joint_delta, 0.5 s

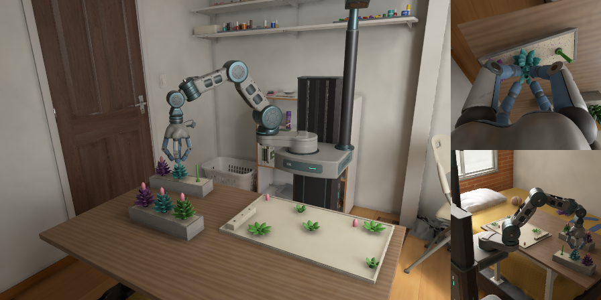R joints 70 -33 28 88 1 61 -73, 468 -420 153, 3 -3 -100, 81 59 1, 31, tips 0 -25 157, 23 0 158, 0 25 158, -26 0 157. Torso joints 585. Base. Camera 1450 539 601, -78 -55 -30, -57 82 -4

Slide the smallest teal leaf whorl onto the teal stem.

R526467522500500478507485t500501500i498500499m500497499r502500499 B500500500
